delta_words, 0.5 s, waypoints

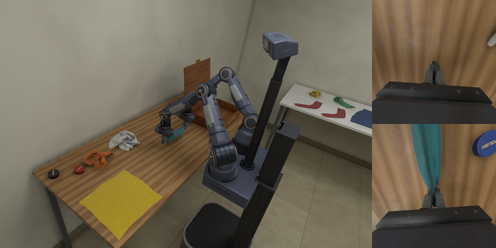R 94 940 1382, 0 100 0, -81 0 59, 8. L -47 941 1189, 0 100 -1, -81 0 59, 5. Base. Camera 1006, 6 55 83, 99 -11 0

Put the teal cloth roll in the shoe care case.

R right 33 up 42 near 12 ccw 1 close 2 L right 34 up 44 near 14 ccw 1 close 2 B500500500
